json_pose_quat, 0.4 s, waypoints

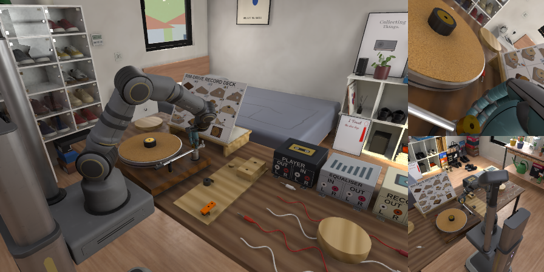R 472 -14 905, 0 0 -100, 39 92 0, 18, tips 12 23 104, 18 54 105, 3 53 105. Base. Camera -203 -683 1417, 66 60 -44, 66 -75 -2
{"arm": {"position": [0.472, -0.014, 0.905], "rotation": [0.001, -0.201, -0.980, 0.000], "gripper": 0.018, "thumb": [0.012, 0.023, 0.104], "index": [0.018, 0.054, 0.105], "middle": [0.003, 0.053, 0.105]}, "base": [0.000, 0.000, 0.000]}

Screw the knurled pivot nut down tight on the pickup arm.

{"arm": {"position": [0.471, -0.014, 0.905], "rotation": [0.003, -0.601, -0.799, 0.001], "gripper": 0.003, "thumb": [0.015, 0.044, 0.097], "index": [0.017, 0.045, 0.102], "middle": [0.004, 0.049, 0.103]}}
